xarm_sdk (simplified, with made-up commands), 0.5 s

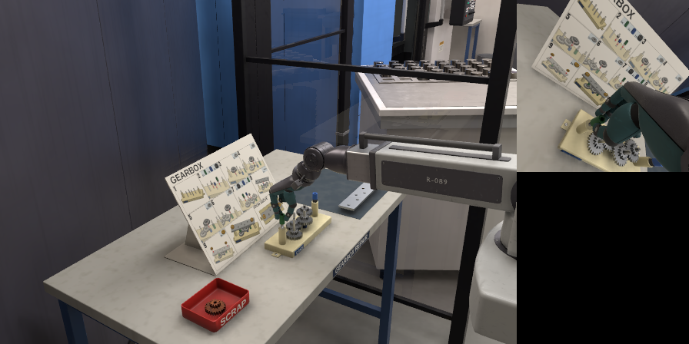R 684 -39 116, 0 0 -100, 100 -5 0, 10, tips 15 34 122, 23 60 122, 6 58 123, -9 30 71, -18 31 63. Base. Camera 22 999 778, 53 -75 -39, -82 -57 -3
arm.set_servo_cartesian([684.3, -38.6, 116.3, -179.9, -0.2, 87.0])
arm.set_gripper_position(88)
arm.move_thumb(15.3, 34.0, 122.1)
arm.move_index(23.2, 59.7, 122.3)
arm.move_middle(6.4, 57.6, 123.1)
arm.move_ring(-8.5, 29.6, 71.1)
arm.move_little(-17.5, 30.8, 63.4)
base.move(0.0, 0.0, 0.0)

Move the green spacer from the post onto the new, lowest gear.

arm.set_servo_cartesian([676.3, -87.2, 131.5, -179.9, -0.3, 87.1])
arm.set_gripper_position(0)
arm.move_thumb(16.0, 40.1, 119.8)
arm.move_index(22.8, 57.2, 122.4)
arm.move_middle(6.3, 55.6, 122.4)
arm.move_ring(-8.3, 29.7, 67.7)
arm.move_little(-16.5, 30.7, 62.2)
